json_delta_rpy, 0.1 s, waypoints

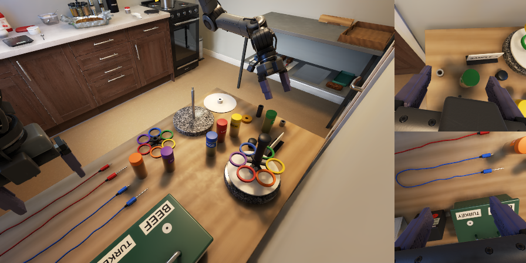R 411 -472 259, 0 0 -100, 0 100 0, 94. L 525 269 175, 64 -17 -75, -26 -97 -1, 94. Base. Camera 738 -400 579, -50 50 -70, 71 70 -1

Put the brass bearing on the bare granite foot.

{"right": {"position": {"x": 0.1, "y": 0.0, "z": 0.0}, "rotation": {"roll": -0.1, "pitch": 0.0, "yaw": 0.0}}, "left": {"position": {"x": -18.6, "y": -4.7, "z": 1.0}, "rotation": {"roll": -0.3, "pitch": -0.1, "yaw": -3.3}}, "base": {"forward": 0.0, "left": 0.4, "turn_left": 0.0}}
